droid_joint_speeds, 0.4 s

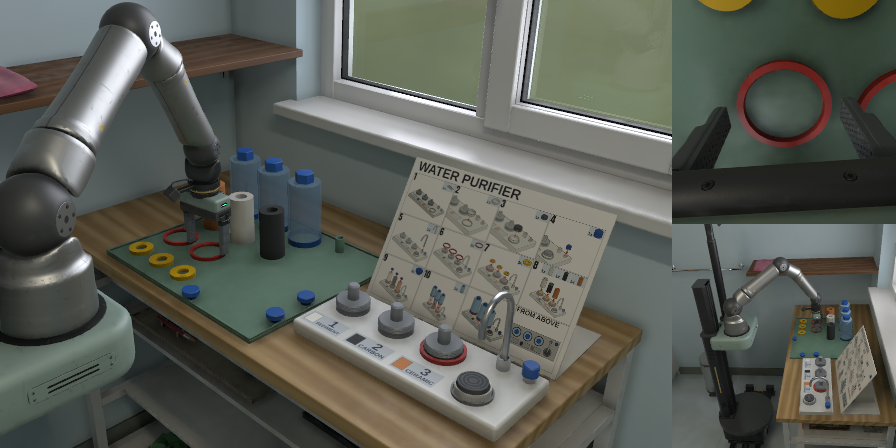R joints -31 54 -3 92 4 34 18, 531 276 35, 0 0 -100, -14 99 0, 91. Torso joints 574. Base. Camera -341 -938 765, 66 62 -42, 69 -72 2

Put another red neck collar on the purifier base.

[0.00, 0.06, 0.00, -0.02, 0.00, -0.04, 0.00, 0.17, 0.000, 0.000, 0.000, 0.000]
